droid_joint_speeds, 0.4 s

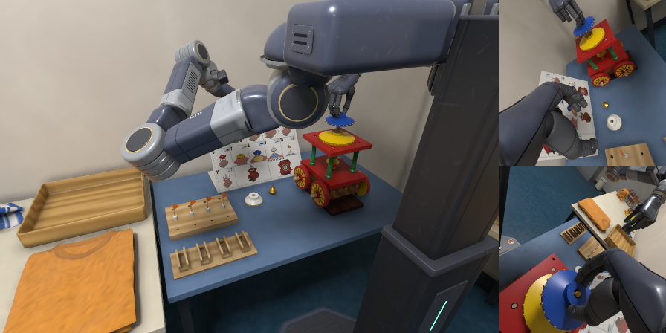R joints 57 90 -86 96 126 -78 -70, 409 -159 313, 2 4 -100, -26 96 3, 32, tips 15 13 125, 24 60 125, 8 59 127, -10 43 56, -22 42 51. L joints 66 70 -64 102 99 -91 -41, 421 222 323, 0 0 -100, -27 96 0, 54, tips 15 -12 124, 24 -81 125, 7 -82 125, -10 -40 66, -21 -39 59. Torso joints 657. Base. Camera -343 458 625, 82 -30 -49, -35 -94 -2

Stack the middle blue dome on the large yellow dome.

[0.00, -0.13, -0.17, 0.00, -0.13, 0.12, -0.10, 0.82, 0.004, -0.004, 0.001, 0.000, 0.000, 0.000, 0.000, 0.000, 0.000, 0.000, 0.000, 0.000, 0.000, 0.000, 0.000, 0.00, 0.00, 0.00, 0.00, 0.00, 0.00, 0.00, 0.44, 0.000, 0.000, 0.000, 0.000, 0.000, 0.000, 0.000, 0.000, 0.000, 0.000, 0.000, 0.000, 0.000, 0.000, 0.000, 0.001, 0.000, 0.000, 0.000]
